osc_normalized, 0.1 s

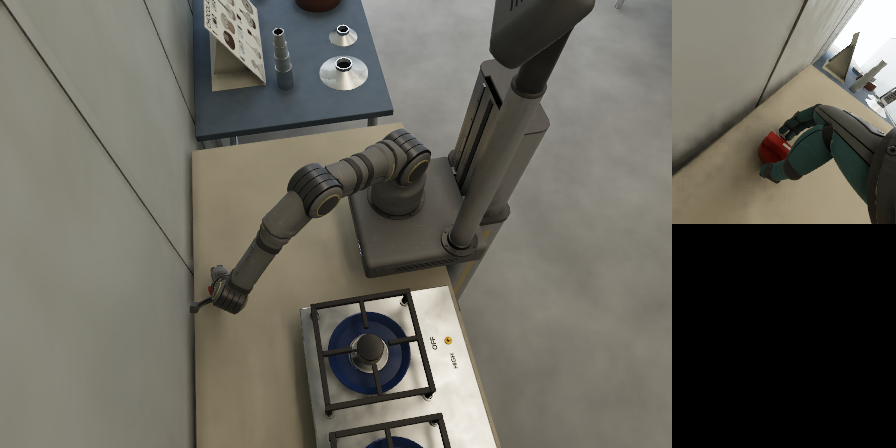R 557 123 19, 26 1 -97, 4 -100 0, 49, tips 13 8 105, 18 70 105, 3 69 105. Base. Camera 312 641 1181, -7 -49 -87, -98 17 -2

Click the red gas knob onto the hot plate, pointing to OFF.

[0.000, 0.000, 0.000, -0.001, 0.001, 0.006, -0.06, 0.003, 0.029, -0.003, 0.000, -0.017, -0.003, 0.000, -0.012, -0.003, 0.000, 0.000, 0.000]
